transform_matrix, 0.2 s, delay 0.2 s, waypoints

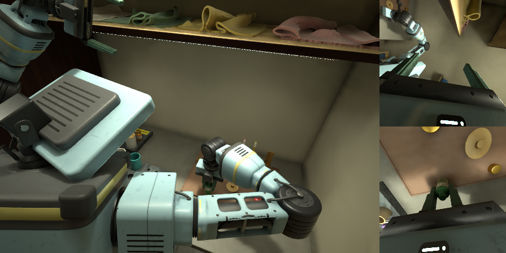R 338 -419 60, 0 0 -100, -35 -94 0, 29. L 355 -130 647, -22 -92 -32, -4 -31 95, 110. Base. Camera -203 -317 734, 82 -2 -57, 0 -100 3
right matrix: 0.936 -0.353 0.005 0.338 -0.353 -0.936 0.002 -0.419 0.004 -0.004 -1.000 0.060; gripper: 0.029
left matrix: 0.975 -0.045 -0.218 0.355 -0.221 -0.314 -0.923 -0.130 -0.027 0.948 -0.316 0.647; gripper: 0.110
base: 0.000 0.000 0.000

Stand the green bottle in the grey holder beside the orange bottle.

right matrix: 0.966 -0.258 -0.001 0.334 -0.258 -0.966 -0.004 -0.373 0.000 0.004 -1.000 0.099; gripper: 0.023
left matrix: 0.975 -0.046 -0.217 0.355 -0.220 -0.315 -0.923 -0.129 -0.026 0.948 -0.317 0.647
base: 0.000 -0.001 0.000
